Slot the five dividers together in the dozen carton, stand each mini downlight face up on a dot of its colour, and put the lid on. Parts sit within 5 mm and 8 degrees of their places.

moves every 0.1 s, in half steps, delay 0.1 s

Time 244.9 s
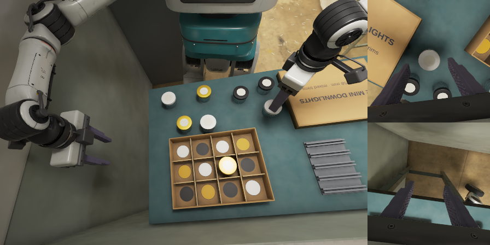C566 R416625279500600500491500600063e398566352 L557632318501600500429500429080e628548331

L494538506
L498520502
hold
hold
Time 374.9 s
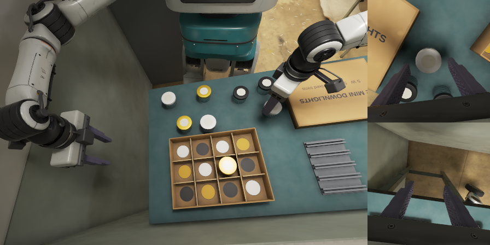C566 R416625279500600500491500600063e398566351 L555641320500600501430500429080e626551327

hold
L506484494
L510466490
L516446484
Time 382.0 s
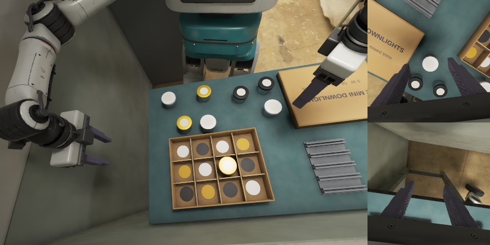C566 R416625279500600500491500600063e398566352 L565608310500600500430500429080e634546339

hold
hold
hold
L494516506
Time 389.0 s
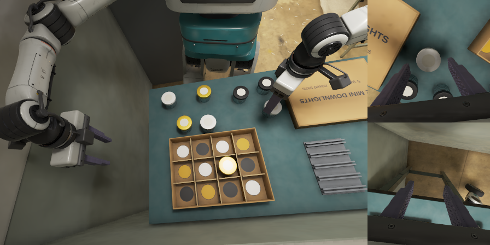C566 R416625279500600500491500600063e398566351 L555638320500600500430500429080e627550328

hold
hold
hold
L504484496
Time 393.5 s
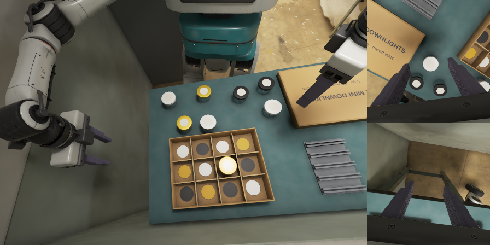C566 R416625279500600500491500600063e398566352 L566606309500600500430500429080e634546339

hold
L494516506
L486534512e498498496
L478554520
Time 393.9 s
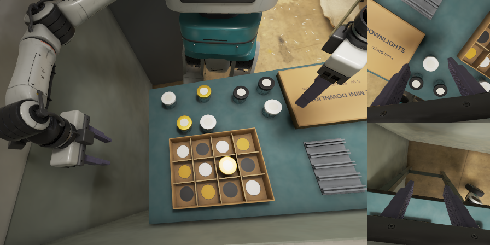C566 R416625279500600500491500600063e398566352 L565608310500600500430500429080e634546339

L472570526
L471586531
L469592533
L472586528e479508468
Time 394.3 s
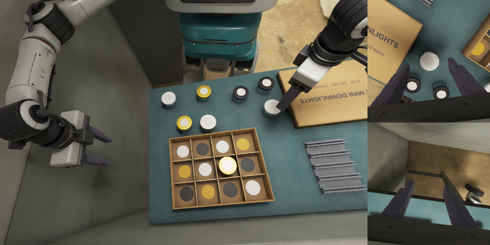C566 R416625279500600500491500600063e398566352 L559625316500600500430500429080e632548335

L480572520
L488554510
L494540504
L498520500
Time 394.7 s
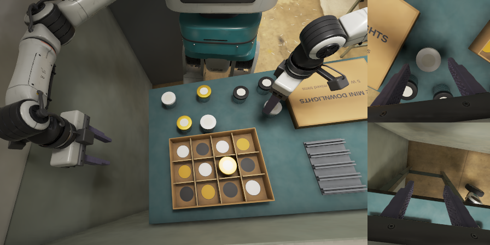C566 R416625279500600500491500600063e398566352 L555639320500600500430500429080e627550328

hold
hold
L506484496
L510468490
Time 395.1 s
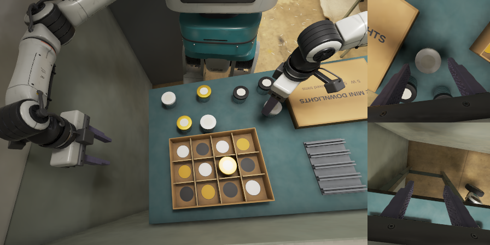C566 R416625279500600500491500600063e398566352 L555640320500600500430500429080e626551327

L516448484
L522430480
L528414474e525482538
L530406471
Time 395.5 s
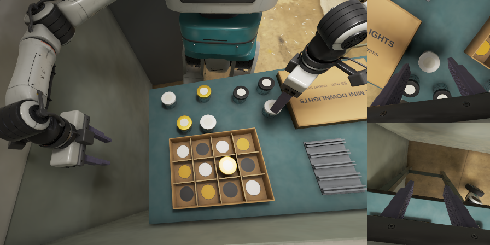C566 R416625279500600500491500600063e398566352 L559627316500600500430500429080e631550333

L526410474
L524424478
L518446482
L512464488
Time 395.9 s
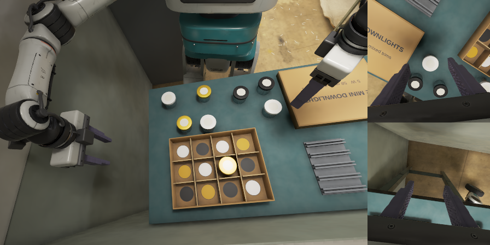C566 R416625279500600500491500600063e398566352 L564609311499600500430499429080e634547339

L506482494
hold
hold
L494516504
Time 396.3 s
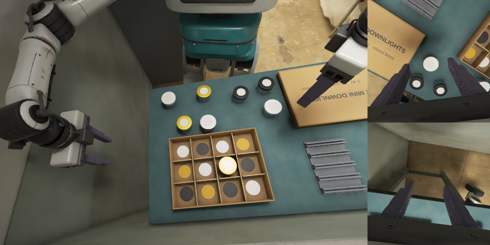C566 R416625279500600500491500600063e398566352 L566606309500600500430500429080e634546339

L486534512
L478554520e494500490
L472570526
L471584531
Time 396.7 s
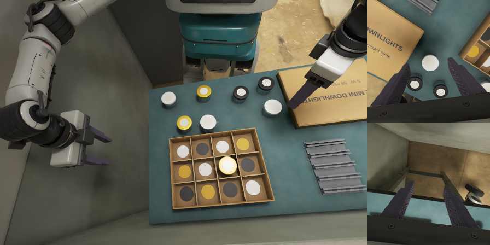C566 R416625279500600500491500600063e398566352 L562615313500600500430500429080e633546338

L469592533
L472586526
L480574520e479510470
L490556512
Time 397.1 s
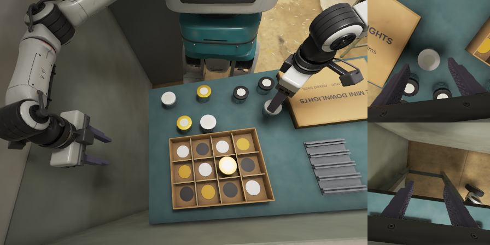C566 R416625279500600500491500600063e398566351 L556634319500600500430500429080e629549330

L494538506
L498520502
hold
hold
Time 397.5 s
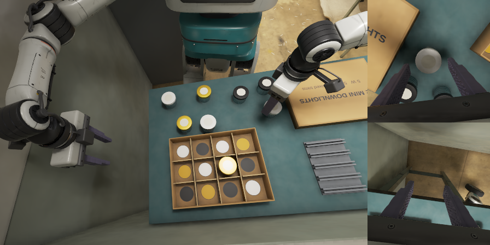C566 R416625279500600500491500600063e398566352 L555641320500600500430500429080e626551327

hold
L504484494
L510466488
L516446484
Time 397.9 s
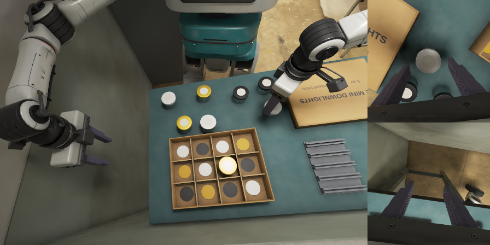C566 R416625279500600500491500600063e398566352 L555638319500600500430500429080e627551328

L522430480
L528414474
L530406471e519482534
L528412474e510480526
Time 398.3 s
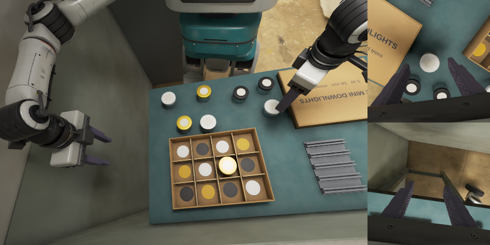C566 R416625279500600500491500600063e398566352 L561622314499600500430500429080e632549335

L522426478e508484518
L518446482
L512464488
L506482494
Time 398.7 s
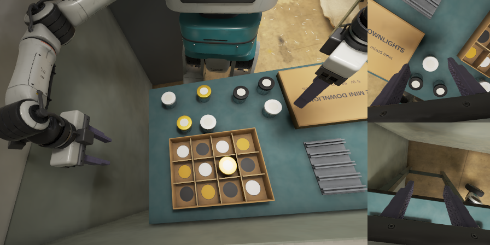C566 R416625279500600500491500600063e398566352 L565607310499600500430500429080e634546339

hold
hold
L500500500
L498502502
L494514506
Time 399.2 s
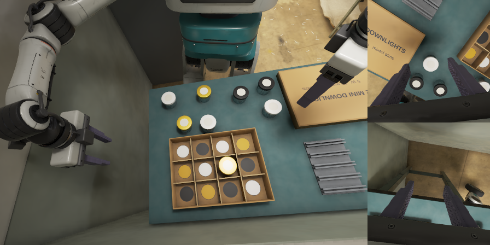C566 R416625279500600500491500600063e398566352 L566606309500600500430500429080e634545339

L488532512
L480554520
L472570526
L469584531e484506474
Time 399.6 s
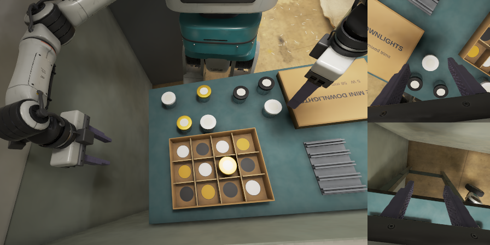C566 R416625279500600500491500600063e398566351 L562615313500600500430500429080e633546338

L469592531e477506468
L474586526e475510466
L480574520
L488556510
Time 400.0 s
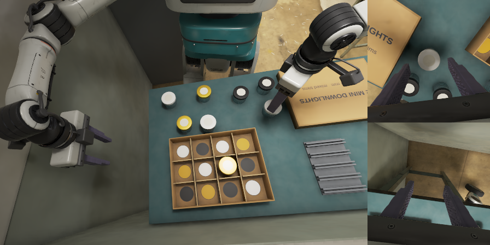C566 R416625279500600500491500600063e398566351 L556634319501600500430501429080e628548331

L494538506
L498520502
hold
hold
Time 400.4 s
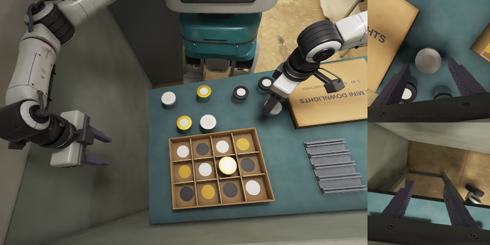C566 R416625279500600500491500600063e398566351 L555641320500600500430500429080e626551327

hold
hold
L506484496
L510466490
L516446484
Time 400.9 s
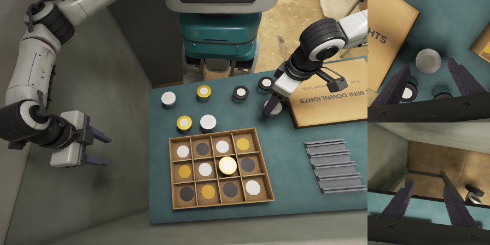C566 R416625279500600500491500600063e398566352 L555638319500600500430500429080e627551328

L522430478
L528414474e521482536
L530406471e519480534
L526412474
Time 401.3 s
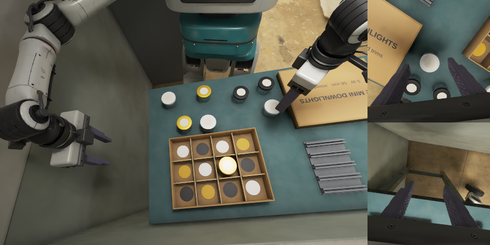C566 R416625279500600500491500600063e398566352 L561622314500600500430500429080e632548335

L524426476
L518446482
L512464488
L506482494
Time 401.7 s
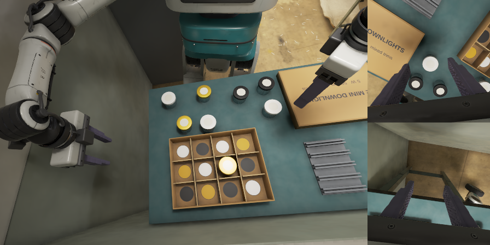C566 R416625279500600500491500600063e398566352 L565607310500600500430500429080e634546339

hold
hold
hold
L494516506
L488534512
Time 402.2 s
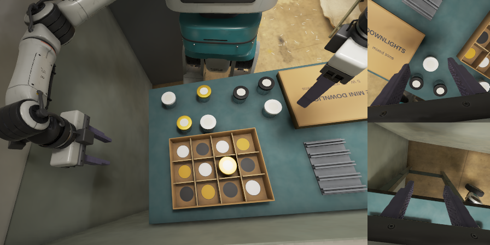C566 R416625279500600500491500600063e398566352 L566606309500600500430500429080e634545339

L480554520
L472570526e490502484
L469584533e484502476
L467590533e477508466
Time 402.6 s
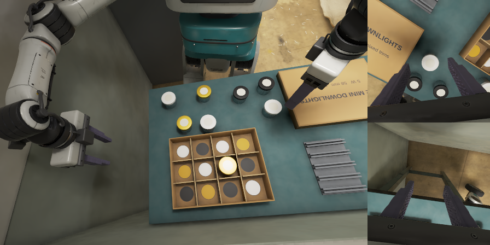C566 R416625279500600500491500600063e398566352 L561617313500600500430500429080e633546337

L472586526e475512464
L480574520
L490556512
L496538506
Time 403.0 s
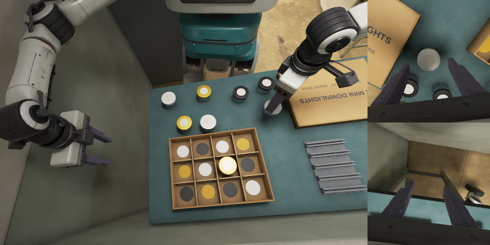C566 R416625279500600500491500600063e398566351 L555635319500600500430500429080e627548329

L498520502
L498506500498502500500
hold
L500498500500500500500
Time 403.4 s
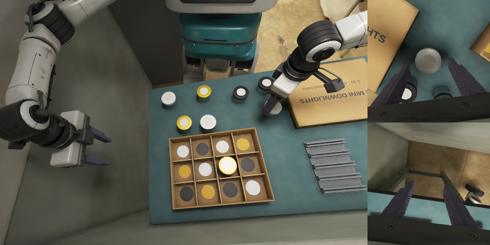C566 R416625279500600500491500600063e398566351 L555641320500600500429500429080e626550327

hold
L502498498
L506486494
L510468490
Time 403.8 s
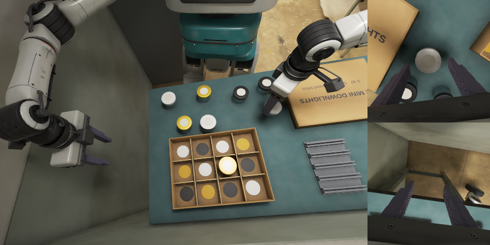C566 R416625279500600500491500600063e398566351 L555641320500600500429500429080e626550327

L516448484
L522430480
L526414474e523482536
L528406472e519478534
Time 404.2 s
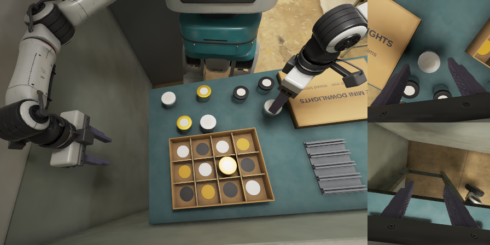C566 R416625279500600500491500600063e398566351 L558630317500600500429500429080e631549333

L528412474
L524424476
L518446482
L512464488
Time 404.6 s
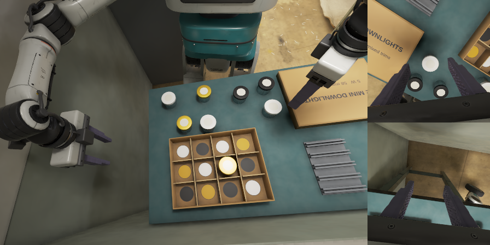C566 R416625279500600500491500600063e398566352 L564611311500600500429499429080e634546339

L506482494
hold
hold
L494516506
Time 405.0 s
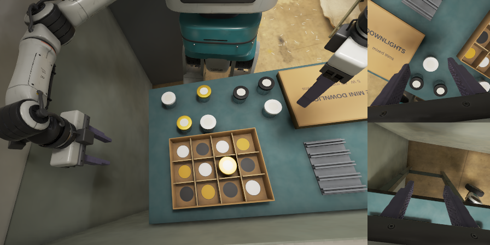C566 R416625279500600500491500600063e398566352 L565606309500600500429500429080e634545340

L488534514
L480554520
L472570526e490504482
L469584531e484504474
